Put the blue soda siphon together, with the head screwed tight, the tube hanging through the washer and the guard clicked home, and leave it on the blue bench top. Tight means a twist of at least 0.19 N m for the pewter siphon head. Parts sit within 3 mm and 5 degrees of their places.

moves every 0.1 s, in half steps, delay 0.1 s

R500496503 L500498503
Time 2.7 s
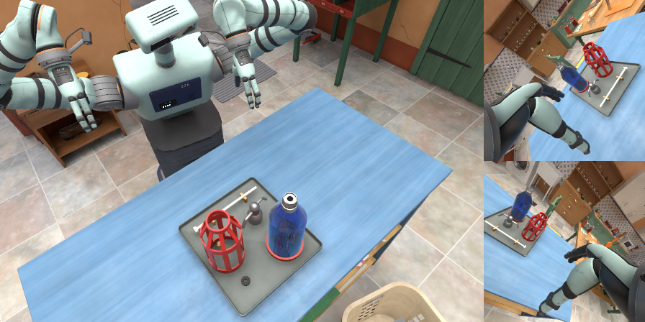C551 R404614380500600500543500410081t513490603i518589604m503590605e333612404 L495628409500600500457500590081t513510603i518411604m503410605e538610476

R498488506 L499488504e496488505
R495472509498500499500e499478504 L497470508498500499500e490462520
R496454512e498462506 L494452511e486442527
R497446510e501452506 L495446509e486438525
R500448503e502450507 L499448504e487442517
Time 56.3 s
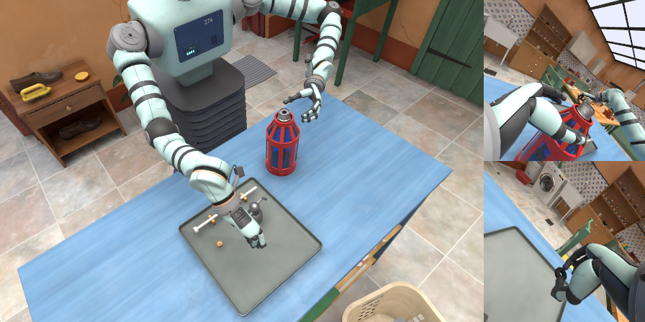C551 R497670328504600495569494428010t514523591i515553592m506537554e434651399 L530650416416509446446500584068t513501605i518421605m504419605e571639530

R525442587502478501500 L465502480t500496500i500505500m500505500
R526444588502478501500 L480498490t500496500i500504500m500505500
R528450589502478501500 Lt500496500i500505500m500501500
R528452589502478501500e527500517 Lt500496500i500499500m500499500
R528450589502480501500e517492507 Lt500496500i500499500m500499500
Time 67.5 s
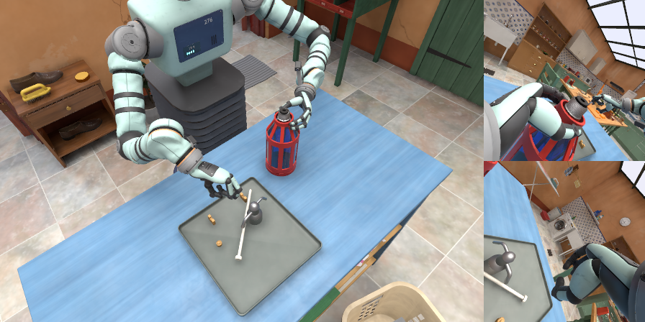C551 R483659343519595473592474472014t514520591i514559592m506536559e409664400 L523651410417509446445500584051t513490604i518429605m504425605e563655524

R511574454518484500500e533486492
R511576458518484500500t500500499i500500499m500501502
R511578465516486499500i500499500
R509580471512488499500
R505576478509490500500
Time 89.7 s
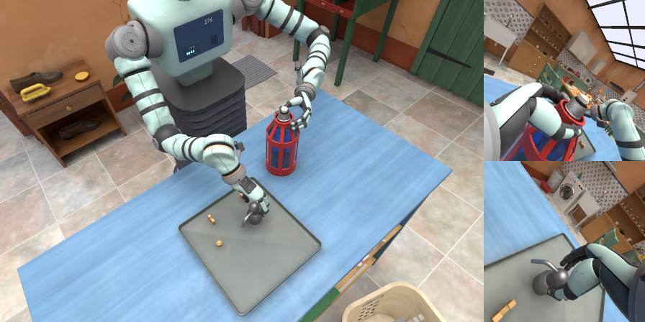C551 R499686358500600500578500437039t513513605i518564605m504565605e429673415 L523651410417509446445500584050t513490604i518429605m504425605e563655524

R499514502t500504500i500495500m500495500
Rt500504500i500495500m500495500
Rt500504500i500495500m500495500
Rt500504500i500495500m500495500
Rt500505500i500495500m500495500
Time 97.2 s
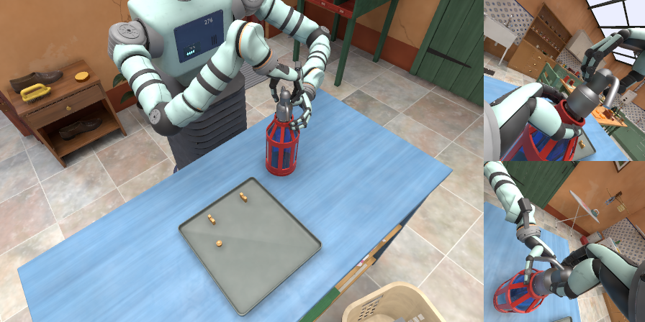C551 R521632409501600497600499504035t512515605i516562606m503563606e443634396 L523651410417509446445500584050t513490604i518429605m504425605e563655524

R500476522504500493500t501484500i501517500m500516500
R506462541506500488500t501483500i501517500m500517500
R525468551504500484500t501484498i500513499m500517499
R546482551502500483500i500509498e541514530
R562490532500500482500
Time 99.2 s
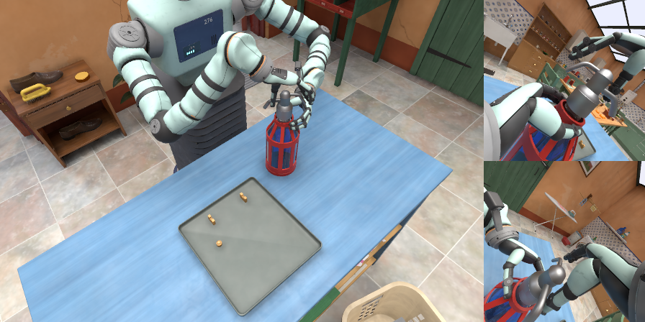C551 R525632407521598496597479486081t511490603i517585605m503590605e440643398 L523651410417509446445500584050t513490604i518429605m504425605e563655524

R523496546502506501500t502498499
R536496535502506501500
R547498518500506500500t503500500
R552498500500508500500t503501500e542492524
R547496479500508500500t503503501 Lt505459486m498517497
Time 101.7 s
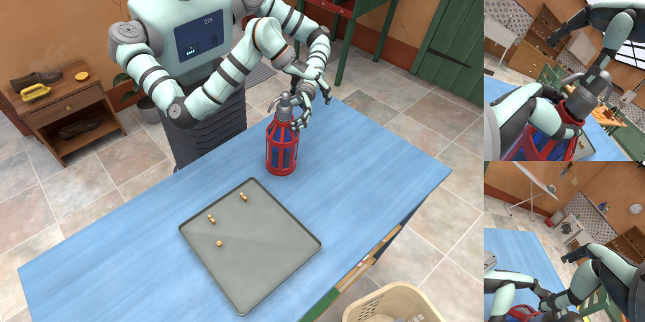C551 R539632408517598490587480454081t515492602i517587605m503590605e452637404 L523651410417509446445500584051t513490604i518429605m503425605e563655524

R500498444499508497500t497502500
R480496447499508497500t502502501
R463496454500506500500
R451498468500506500500t500501500
R443498484500508500500
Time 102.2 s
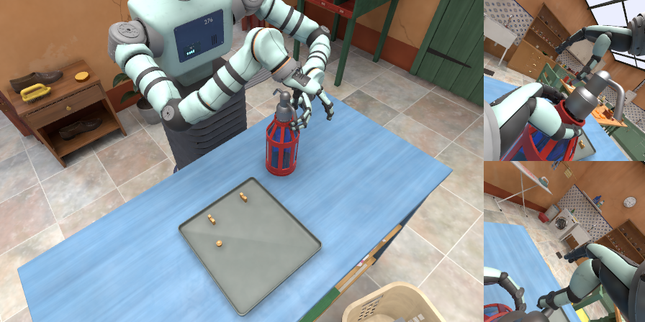C551 R535632394517598489583480448081t519493603i517587605m503590605e449636401 L523651410417509446445500584051t513490604i518429605m503425605e563655524

R443498506500508500500t494500500
R447498524500506500500t497499500
R460498538500506500500t499498500
R477498549499508502500t498498499
R495498554499508502500t502498499
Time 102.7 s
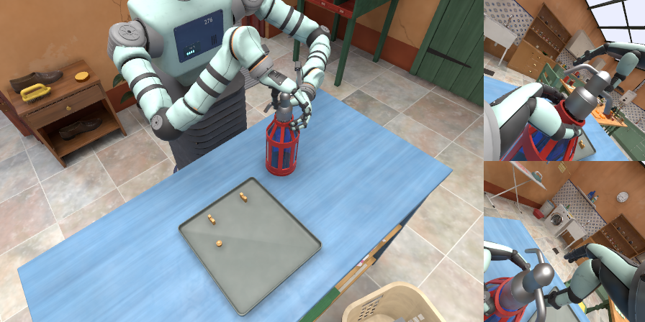C551 R523633399517598487579478442080t515496603i517587605m503590605e441640398 L523651410417509446445500584051t513490604i518429605m503425605e563655524

R513496552502506501500
R530496543502506501500t503498500
R543496529500508500500t502498500 Lt504459486m500517497
R549498510500508500500t501499500
R549498492500506500500t503500500
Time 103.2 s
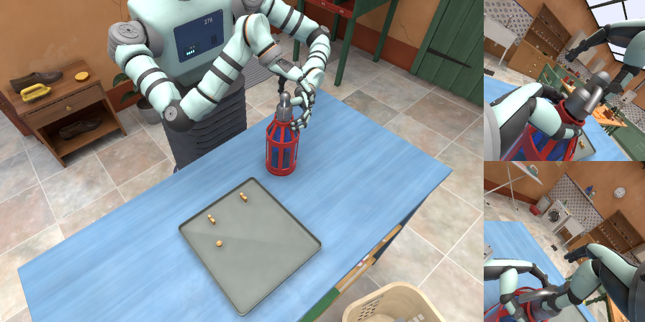C551 R531633409515598486574480436081t514492602i517587605m503590605e452637404 L523651410417509446445500584050t513490604i518429605m503425605e563655524

R536496483
R524496481t501502500
R513496480499502497500
R506498485t501502501
R502496492
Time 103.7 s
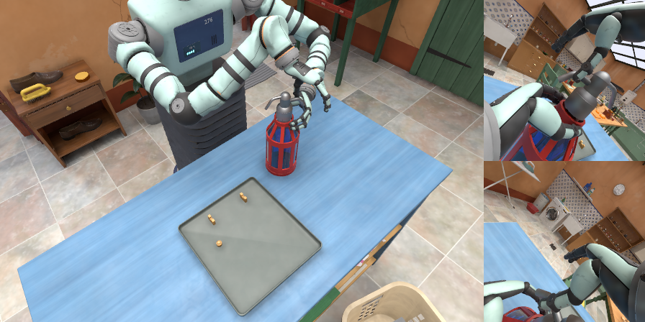C551 R538633405515598486573479435081t516492602i517587605m503590605e455634405 L523651410417509446445500584050t513490604i518429605m503425605e563655524

hold
R497498501500500500500t499502500
R497498501t496502500
Rt499502500
R498496499t497501500
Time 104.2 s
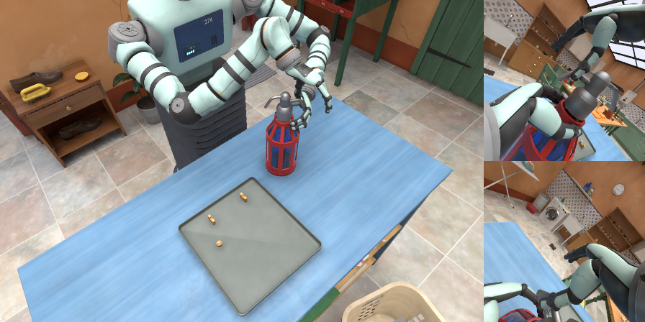C551 R539633404515598486573479435081t516493602i517587605m503590605e455633405 L523651410417509446445500584050t513490604i518429605m503425605e563655524

R500496491t501501500
R500496482
R498496478t500501501
R496498478t499502501
R495498479t498503501
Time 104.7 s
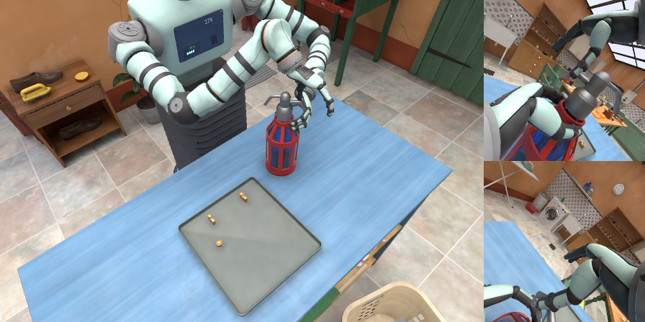C551 R539633400515598486573479435081t520489601i517587605m503590605e454633404 L523651410417509446445500584050t513490604i518429605m503425605e563655524

R492498480t496505501
R492498485t497505501
Rt495505501
Rt495504501
hold
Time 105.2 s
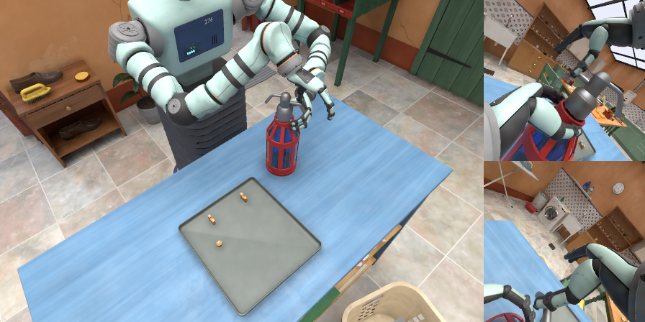C551 R539633397515598486572479434081t523489601i517587605m503590605e453633403 L523651409417508446445500584050t513490604i518429605m503425605e563655524

hold
R495498497
Rt494504502
R493498492
R490498488
hold
Rt493506502
hold
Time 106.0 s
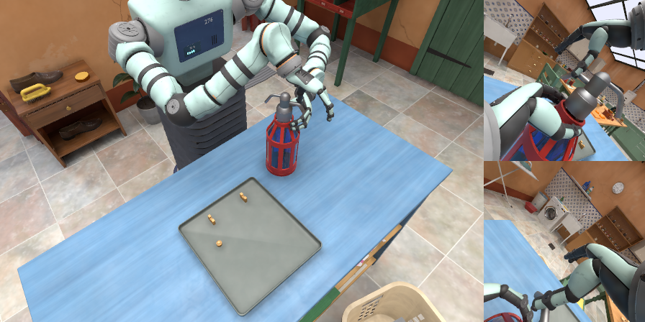C551 R538633396515598486572480434081t524488601i517587605m503590605e452633403 L523651409416508446445500584050t513490604i518428605m503425605e563655524

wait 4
L496496500500500500500
hold
hold
hold
R499498506 L497498505501498498500t502463489i500527495m500516497
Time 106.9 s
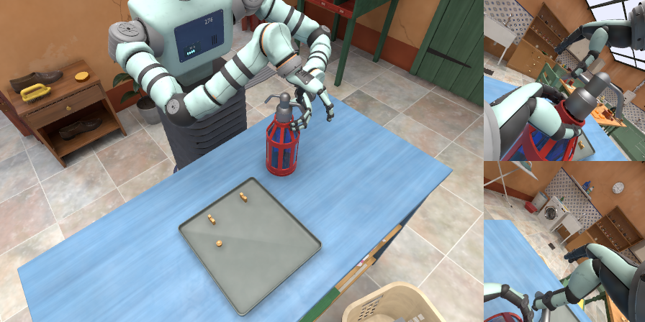C551 R538633396515598486572480434081t524489601i517587605m503590605e452633402 L523651409416508446446500584050t513490604i517429605m503425605e563654523

R503498515 L496498507t501482497i500512499m500507499
R505496521 L497498505t501500500i500499500m500499500
R504490522 Lt500501500
R502470517t498501501 Lt500502500i500499500m500499500
R499446506t497497501 L496498503500498500500t500501500i500499500m500498500
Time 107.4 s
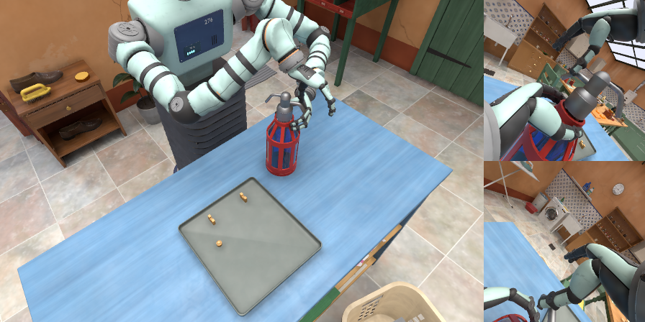C551 R540630401515598486573479435081t517493603i517587605m503590605e455631405 L523651410417509445445500584056t513492604i518426605m504423605e563655524

R490424497t496497501 Lt500503499i500497500m500496500
R480418492t499498500 L499496502500502500500t500510499i500491500m499490500
R455438479t498499500 L516494513t500514500i500489500m500488500
R431464464 L535492527t500515500i500491500m500492500
R418478455 L555490538t500510499i500494499
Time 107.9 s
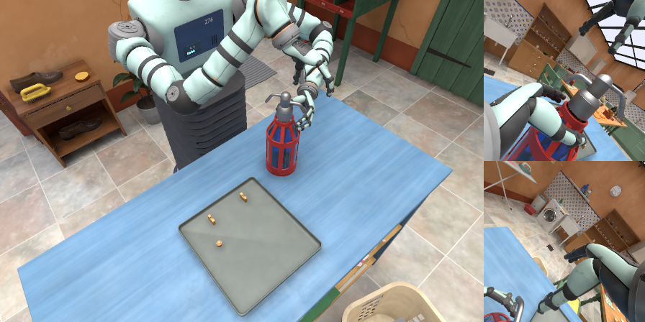C551 R532613396516598486573479435081t514489603i517587605m503590605e453623401 L527651413416509446445500584081t513507604i518414605m503411605e568646527

R416484454t499500500 L567488544i500497499
R416486454 L564488542t500501500
R418486458 L542490533
R433488465 L519494519
R450492474
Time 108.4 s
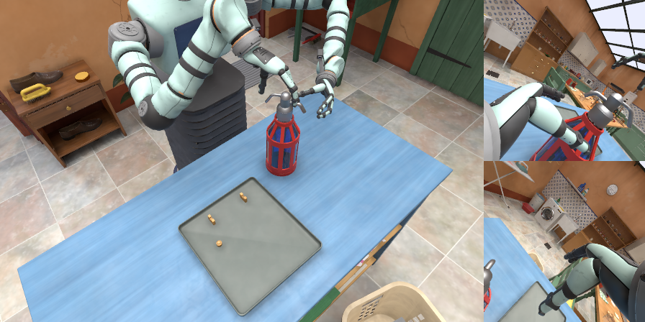C551 R511610384516598486573479435081t513489603i517587605m503590605e437625391 L541649422417509445445500584081t513511603i518413605m504410605e574620533

R472496485
hold
hold
hold
hold
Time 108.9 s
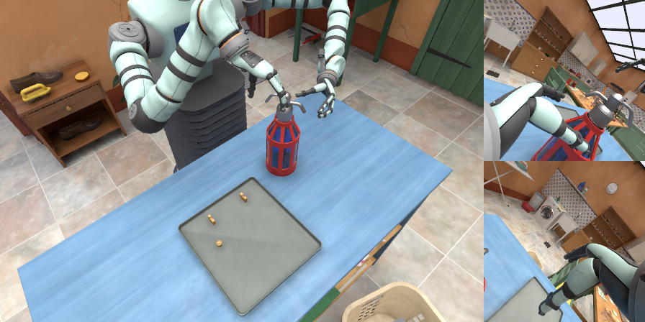C551 R508610382515598486573479435081t513489603i517587605m503590605e434625390 L541649422417509446445500584081t513511603i518413605m504410605e574620533

hold
hold
hold
hold
hold
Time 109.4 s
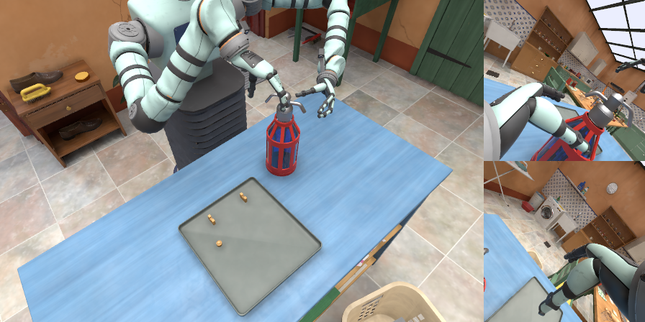C551 R508610382515598486573479435081t513489603i517587605m503590605e434625390 L541649422417509446445500584081t513511603i518413605m504410605e574620533

hold
hold
hold
hold
hold
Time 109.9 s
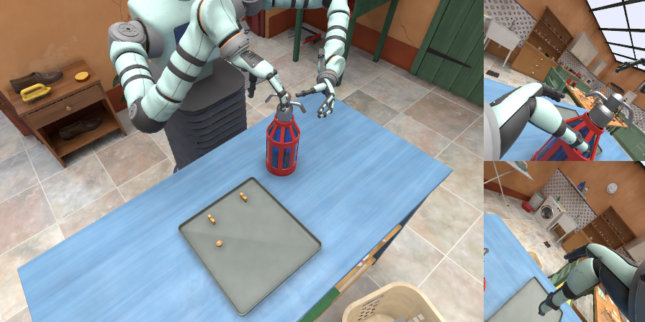C551 R508610382515598486573479435081t513489603i517587605m503590605e434625390 L541649422416509446445500584081t513511603i518413605m504410605e574620533

done
